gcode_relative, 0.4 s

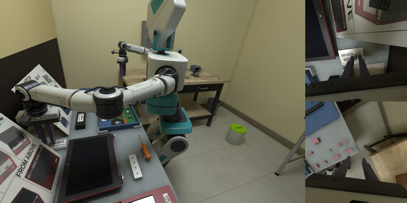R 349 -410 118, 0 0 -100, -28 -96 0, 47. L 566 357 29, 3 -10 -99, 93 36 0, 19. Base. Camera 165 865 512, -8 -89 -45, -100 4 9

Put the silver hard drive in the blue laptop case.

T2 G91 G1 X-0.1 Y0.0 Z-3.9 A0.1 B-0.4 C0.0 S0.0
